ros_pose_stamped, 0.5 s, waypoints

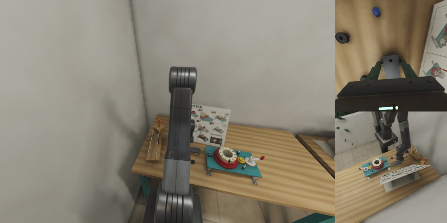R 480 -71 848, 0 1 -100, 100 -10 0, 58. Base. Camera -80 8 1562, 82 8 -57, 10 -100 0
pose: {position: {x: 0.4805, y: -0.0712, z: 0.8481}, orientation: {x: -0.740, y: -0.673, z: -0.004, w: 0.001}}
gripper: {position: 0.0580}
base: {forward: 0.0000, left: 0.0000, turn_left: 0.000}

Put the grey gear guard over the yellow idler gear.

pose: {position: {x: 0.4802, y: -0.0715, z: 0.8445}, orientation: {x: -0.740, y: -0.673, z: -0.003, w: 0.001}}
gripper: {position: 0.0180}
base: {forward: 0.0000, left: 0.0001, turn_left: 0.000}
